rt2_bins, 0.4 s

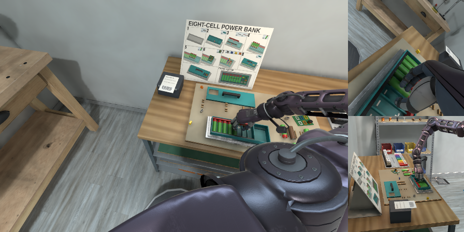R 248 -423 58, -4 -4 -100, 64 76 -5, 18, tips 13 23 104, 20 53 104, 5 53 104, -8 34 55, -18 34 49. Base. Camera 110 -31 613, 49 -26 -83, -46 -89 0

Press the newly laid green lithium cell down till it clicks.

0 128 125 142 128 127 122 185 128 128 128 128 130 129 128 129 129 128 128 128 129 127 128 128 128 128
